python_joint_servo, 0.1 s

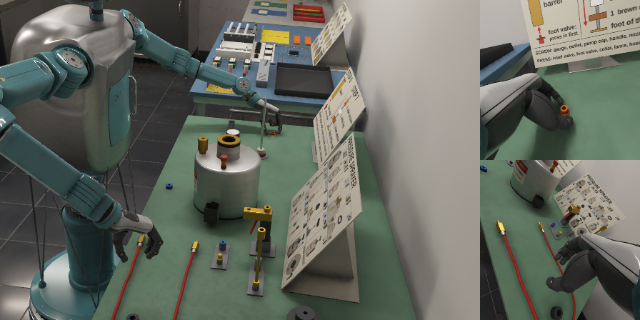R joints 62 108 -90 108 134 -26 -66, 329 -499 114, 0 0 -100, 87 50 0, 40, tips 15 19 124, 23 74 125, 6 74 125. L joints 44 48 -40 50 95 -29 -2, 616 451 16, 21 -46 -86, -94 -34 -5, 21, tips 15 -22 124, 15 -71 126, 7 -44 74. Torso joints 260. Base. Camera 606 -1375 868, -5 88 -48, 99 10 6
right.servo_j([1.074, 1.890, -1.567, 1.891, 2.342, -0.450, -1.150])
right.gripper.move(0.040)
right.move_thumb(0.015, 0.019, 0.124)
right.move_index(0.023, 0.074, 0.125)
right.move_middle(0.006, 0.074, 0.125)
left.servo_j([0.772, 0.840, -0.699, 0.881, 1.657, -0.506, -0.036])
left.gripper.move(0.021)
left.move_thumb(0.015, -0.022, 0.124)
left.move_index(0.015, -0.071, 0.126)
left.move_middle(0.007, -0.044, 0.074)
torso.move(0.260)
base.move(0.000, 0.000, 0.000)

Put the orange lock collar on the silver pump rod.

right.move_index(0.023, 0.075, 0.125)
left.servo_j([0.771, 0.841, -0.700, 0.882, 1.655, -0.505, -0.034])
left.gripper.move(0.015)
left.move_thumb(0.015, -0.026, 0.124)
left.move_index(0.015, -0.066, 0.126)
